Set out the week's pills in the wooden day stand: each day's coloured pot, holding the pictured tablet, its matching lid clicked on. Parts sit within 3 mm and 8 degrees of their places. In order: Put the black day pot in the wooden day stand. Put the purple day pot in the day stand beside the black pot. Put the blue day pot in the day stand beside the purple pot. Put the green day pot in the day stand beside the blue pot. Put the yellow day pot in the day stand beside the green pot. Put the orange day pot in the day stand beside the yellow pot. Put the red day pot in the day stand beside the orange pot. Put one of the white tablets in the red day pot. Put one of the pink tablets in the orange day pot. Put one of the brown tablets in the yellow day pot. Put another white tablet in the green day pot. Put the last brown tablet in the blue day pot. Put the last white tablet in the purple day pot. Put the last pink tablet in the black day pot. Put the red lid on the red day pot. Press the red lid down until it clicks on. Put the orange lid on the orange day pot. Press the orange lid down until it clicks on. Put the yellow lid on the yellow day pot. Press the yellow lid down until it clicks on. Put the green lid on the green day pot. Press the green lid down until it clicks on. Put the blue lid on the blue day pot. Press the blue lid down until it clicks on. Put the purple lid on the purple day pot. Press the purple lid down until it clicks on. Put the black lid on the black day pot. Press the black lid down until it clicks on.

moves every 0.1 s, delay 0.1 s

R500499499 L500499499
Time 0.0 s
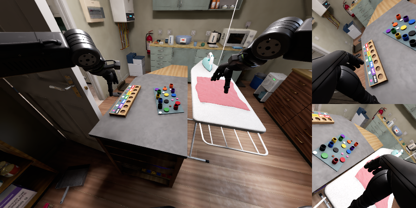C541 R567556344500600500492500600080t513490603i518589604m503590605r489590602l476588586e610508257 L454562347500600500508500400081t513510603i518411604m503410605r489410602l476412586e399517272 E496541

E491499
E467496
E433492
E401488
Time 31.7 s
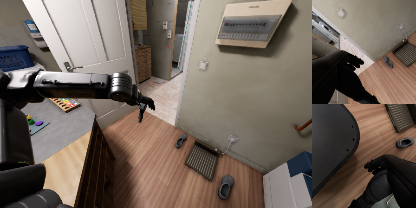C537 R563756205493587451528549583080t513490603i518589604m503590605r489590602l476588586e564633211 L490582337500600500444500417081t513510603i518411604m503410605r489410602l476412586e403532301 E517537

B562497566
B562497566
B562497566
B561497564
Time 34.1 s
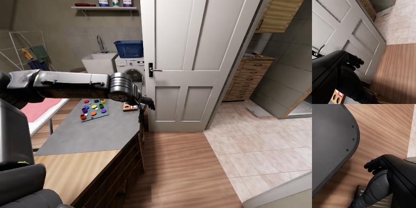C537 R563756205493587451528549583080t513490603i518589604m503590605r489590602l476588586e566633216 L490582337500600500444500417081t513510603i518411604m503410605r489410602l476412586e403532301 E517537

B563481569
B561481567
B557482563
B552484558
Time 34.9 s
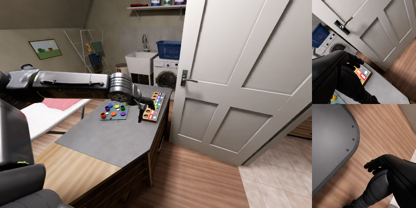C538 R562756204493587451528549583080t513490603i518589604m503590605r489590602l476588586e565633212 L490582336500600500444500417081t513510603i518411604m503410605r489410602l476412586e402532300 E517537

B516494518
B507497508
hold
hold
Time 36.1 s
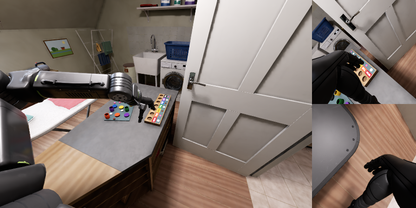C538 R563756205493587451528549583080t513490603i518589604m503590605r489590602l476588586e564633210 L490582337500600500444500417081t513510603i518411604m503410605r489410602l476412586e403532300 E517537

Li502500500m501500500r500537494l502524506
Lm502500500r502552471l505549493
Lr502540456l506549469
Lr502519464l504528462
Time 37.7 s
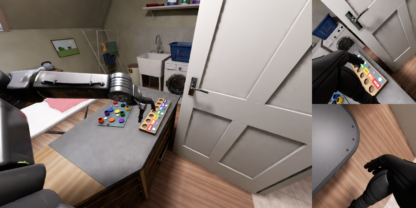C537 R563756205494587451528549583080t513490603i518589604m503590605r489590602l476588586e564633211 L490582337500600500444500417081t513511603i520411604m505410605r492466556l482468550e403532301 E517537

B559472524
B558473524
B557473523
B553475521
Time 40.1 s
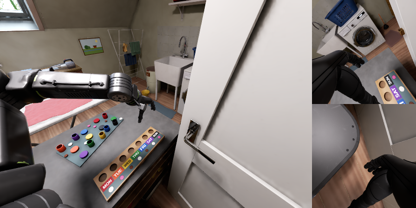C538 R562756204493587451528549583080t513490603i518589604m503590605r489590602l476588586e563632209 L490582336500600500444500417081t513511603i520411604m505410605r492466556l482468550e402532299 E517537

hold
hold
hold
hold
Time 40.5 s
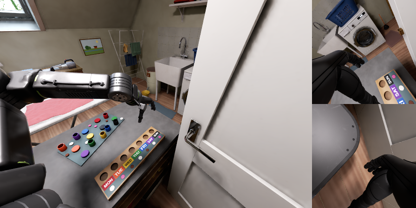C537 R563756205493587451528549583080t513490603i518589604m503590605r489590602l476588586e564633211 L490582337500600500444500417081t513511603i520411604m505410605r492466556l482468550e403532301 E517537

hold
hold
E501500
E515505
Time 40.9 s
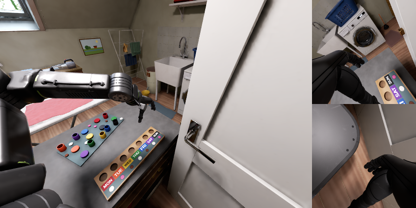C538 R563756205493587451528549583080t513490603i518589604m503590605r489590602l476588586e564633211 L490582337500600500444500417081t513511603i520411604m505410605r492466556l482468550e403532301 E517537

E542513
E574523
E596530
E599531
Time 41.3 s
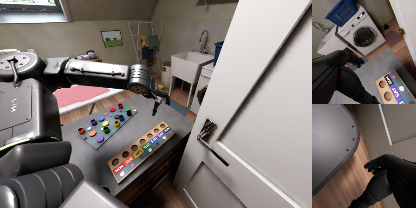C542 R555754190481587454548549573080t513490603i518589604m503590605r489590602l476588586e558631196 L519580337500600500425500434081t513511603i520411604m505410605r492466556l482468550e425530324 E532542

E581525
hold
hold
hold
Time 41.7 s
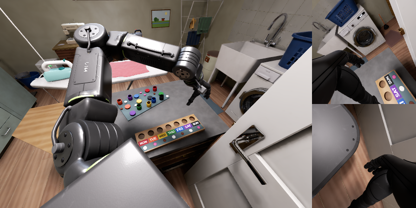C547 R543752178469587461566549557080t513490603i518589604m503590605r489590602l476588586e547629182 L548579329500600500410500457081t513511603i520411604m505410605r492466556l482468550e454528342 E548547

hold
hold
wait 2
L498500503t500496501i500507501m500504500
L495500509t500491501i500512501m500510500
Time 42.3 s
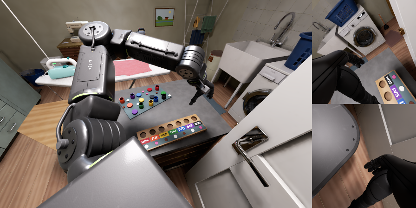C547 R543752178469587461566549557080t513490603i518589604m503590605r489590602l476588586e547629182 L548579329500600500409500458081t513510603i520413605m505411605r492466556l482468550e455528342 E548547

L490500519t500489501i500514501m500512500
L486499529t500487500i500512500m500512500
L480500540t500488500i500504500m500511500
L476500550t500495500i500504500m500505500
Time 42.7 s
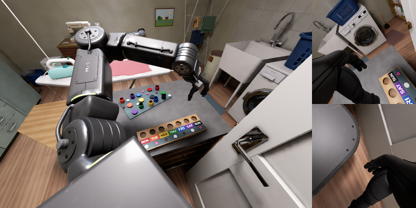C547 R543752178469587461566549557080t513490603i518589604m503590605r489590602l476588586e547629182 L544579338500600499409500458055t513495604i520428606m505426605r492466556l482468550e448533342 E548547

L473503556501501500500i501500500m500501500
L472506558t500491500i500505500m500503500r500500499e475517494
L472511558t500498500i500501500m500502500r500501500
L472514558t500491499i499504499m500505499r500500499
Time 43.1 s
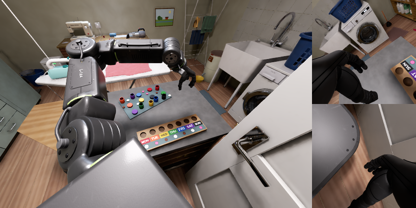C547 R543752178469587461567549557080t513490603i518589604m503590605r489590602l476588586e547629182 L535581358500600499409500459045t513488605i520431606m505430605r492466555l482468550e439539340 E548547

L473520557t500502500i500499500m500501500r500500501
L473524555i500499500r500499500
L474530553r500500501
L475535550501501500500m500499500
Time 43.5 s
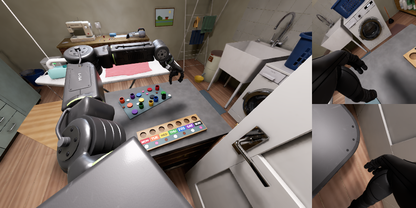C547 R543752178469587461567549557080t513490603i518589604m503590605r489590602l476588586e548629181 L525590380500600499409500459046t513490605i520431605m505431605r492466556l482468550e436544339 E548547

L478540546t500501500
L480545542e511505506
L483550535r500500499
L486552528
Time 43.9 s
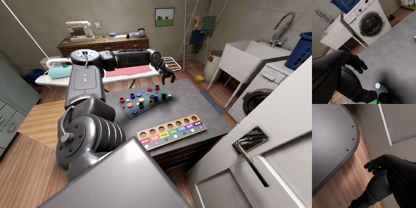C547 R543752178469587461566549557080t513490603i518589604m503590605r489590602l476588586e547629182 L518605393501600499408500460047t513490605i520431605m505430605r492466556l482468550e439547341 E548547

L491549519501500501500
L494543511
L498532505
L499521501501500500500
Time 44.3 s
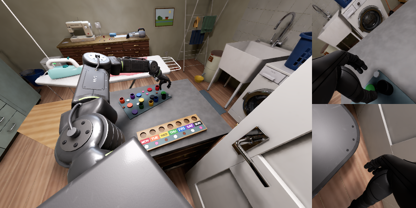C547 R543752178469587461566549557080t513490603i518589604m503590605r489590602l476588586e547629182 L516621399500600499408500460047t513490605i520431605m505430605r492466555l482468550e444551343 E548547

L500510499
hold
hold
hold
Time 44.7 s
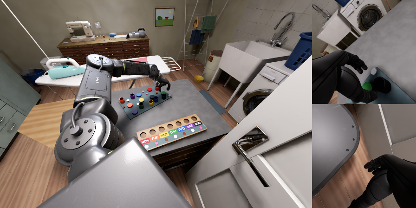C547 R543752178469587461567549557080t513490603i518589604m503590605r489590602l476588586e547629182 L516623399500600500408500460047t513490605i520431605m505430605r492466555l482468550e445552343 E548547

L500499499
hold
L500504497
L501512494
L501520494
L501525495
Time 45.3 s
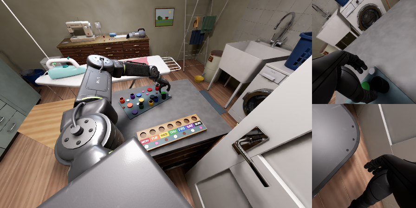C547 R543752178469587461567549557080t513490603i518589604m503590605r489590602l476588586e547629182 L516627398500600500408500460047t513490605i520431605m505430605r492466555l482468550e445554343 E548547

L500525497
L500520498
L500513499t500494500i500505500m500506500
Lt500489500i500511500m500511500
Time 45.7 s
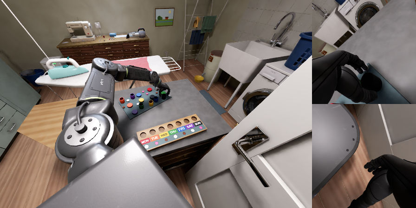C547 R543752178469587461567549557080t513490603i518589604m503590605r489590602l476588586e547629182 L516635398500600500408500460045t513490605i520431605m505432605r492466555l482468550e448557344 E548547

L500502499t500488500i500512500m500512500
Lt500497500i500502500m500502500
Lt500491498i500503499m500503499r500500499l501499499
Lt501484495i499506498m500506497r500500497l501500498
Lt501483495i499508498m500509497l501500498
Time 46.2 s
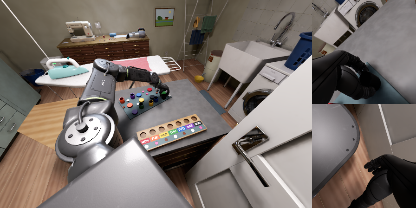C547 R543752178469587461567549557080t513490603i518589604m503590605r489590602l476588586e547629182 L516636398500600500408500460029t513481604i520440605m505439605r492466555l482467549e448557344 E548547

Lt501483496i499509498m500510497l501500498
Lt501484496r500500498l501500498
Lr500500498l500500498
Lr500500498l500500498
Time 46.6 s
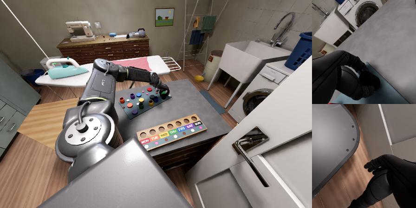C547 R543752178469587461567549557080t513490603i518589604m503590605r489590602l476588586e547629182 L516636398500600500408500460027t513480604i520441605m505440605r492466551l483467546e448557344 E548547

L500498498
Lr500500498l500499498
hold
hold
L500494499r500499498l500499499e501495501
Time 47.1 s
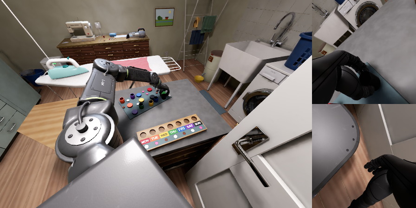C547 R543752178469587461567549557080t513490603i518589604m503590605r489590602l476588586e547629182 L516635398500600500408500460027t513480604i520441605m505440605r492466549l482466544e448557344 E548547

L501489497
L506480493
L511473486e491490498
L521470475r499499499l500499500e491491497
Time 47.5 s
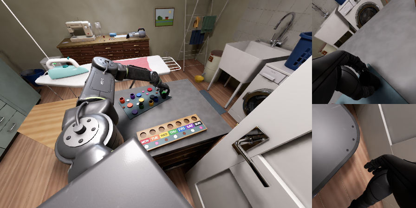C547 R543752178469587461567549557080t513490603i518589604m503590605r489590602l476588586e547629182 L517631396500600500408500460027t513480604i520441605m505440605r492466548l482466543e446554343 E548547

L530472465e495492498
L538480456
L542488451
L543494449
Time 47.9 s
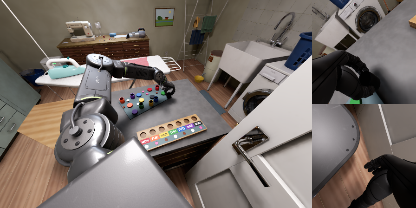C547 R543752178469587461567549557080t513490603i518589604m503590605r489590602l476588586e547629182 L528623385500600500408500460027t513480604i520441605m505440605r491465547l482465543e446551344 E548547

L544498448
L543499448
L543499448e532496506
L543499449e536497506
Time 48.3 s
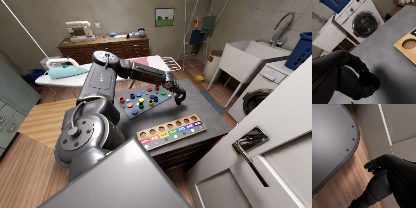C547 R543752178469587461567549557080t513490603i518589604m503590605r489590602l476588586e547629182 L543622367499600501408500460027t513480604i520441605m505440605r491465547l482465543e455550346 E548547

L541499451e538498505
L536499457
L530499464
L521499474
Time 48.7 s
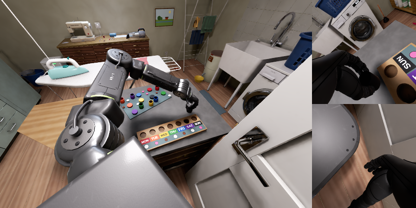C547 R543752178469587461566549557080t513490603i518589604m503590605r489590602l476588586e546629182 L558622350499600501408500460027t513480604i520441605m505440605r491465547l482465543e467550347 E548547

L514500482
L507499490
hold
L500499499
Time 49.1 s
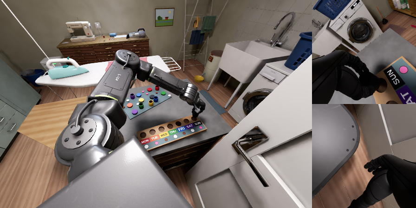C547 R543752178469587461566549557080t513490603i518589604m503590605r489590602l476588586e546629182 L562622345500600500408500460027t513480604i520441605m505440605r491465547l482465543e471550347 E548547

hold
hold
hold
hold
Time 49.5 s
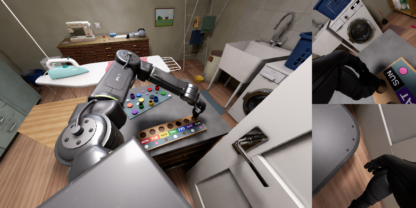C547 R543752178469587461566549557080t513490603i518589604m503590605r489590602l476588586e546629182 L562622346500600500408500460027t513480604i520441605m505440605r491465547l482465543e471550347 E548547

hold
L499500500
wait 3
L500505499
L501512499
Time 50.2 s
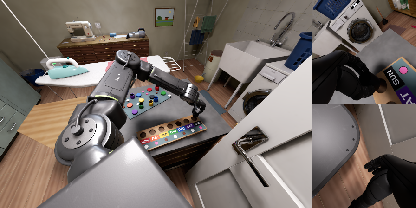C547 R543752178469587461567549557080t513490603i518589604m503590605r489590602l476588586e546629182 L562623346500600500408500460027t513480604i520441605m505440605r491465547l482465543e471551347 E548547

L501518499
L500520499t502483495r500499500
L500519499
L499516499
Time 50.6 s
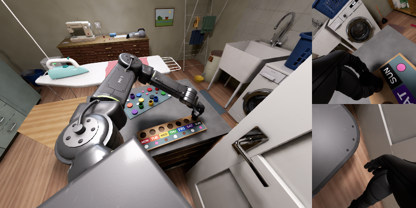C547 R543752178469587461566549557080t513490603i518589604m503590605r489590602l476588586e546629182 L562630346500600500408500460027t513480604i520441605m505440605r491464547l482465543e473554347 E548547

L499513499
L499510499e504503500
L500506499
hold
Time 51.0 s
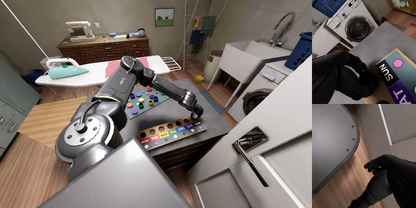C547 R543752178469587461567549557080t513490603i518589604m503590605r489590602l476588586e547629182 L562634346500600500408500460027t513480604i520441605m505440605r491464547l482465543e474556347 E548547

L500500499
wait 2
Lt501492498i500504499m500505498
L500499499t499500500i500501500m500501500
L500498499t500501500i500499500m500499500
L500497499
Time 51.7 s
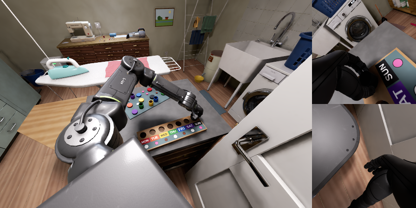C547 R543752178469587461566549557080t513490603i518589604m503590605r489590602l476588586e547629182 L562634346500600500408500460030t513482604i520440605m506439605r491464547l482465543e474556347 E548547

L499493499i500499500m500499500
L498489500t500501500i500498500m500498500
L493485503t500506500i500494500m500494500r500500501l500500501
L486483507m500495500r500500503l500502504
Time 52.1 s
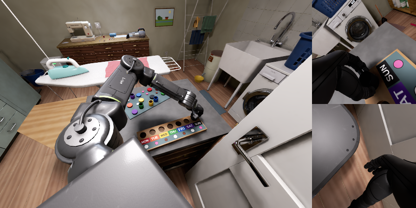C547 R543752178469587461566549557080t513490603i518589604m503590605r489590602l476588586e547629182 L562632346500600500408500460033t513483604i520438605m506437605r491464547l482465543e472554347 E548547

L472486513i500497500m500497500r500501503l500501503
L460490519t500501500r500502505l501502504
L449494525r500501503l501501503
L443496528r500500503
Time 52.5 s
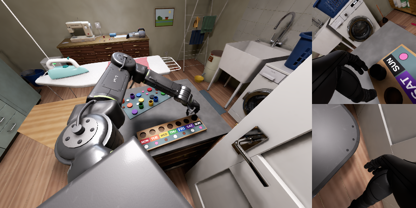C547 R543752178469587461566549557080t513490603i518589604m503590605r489590602l476588586e547629182 L549627352500600500408500460042t513488604i520434605m506433605r491466552l482467548e459552347 E548547

L439498530r500500502
L438499530l500500501
L438500530r500500501l500500501
L438500530r500500501
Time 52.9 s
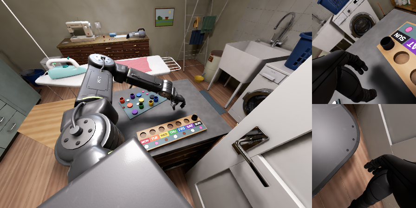C547 R543752178469587461567549557080t513490603i518589604m503590605r489590602l476588586e547629182 L528627363500600500408500460041t513488604i520434605m506433605r491466554l482467549e439553341 E548547

L438500530
L438499531
L438499531r500501501
L438499530
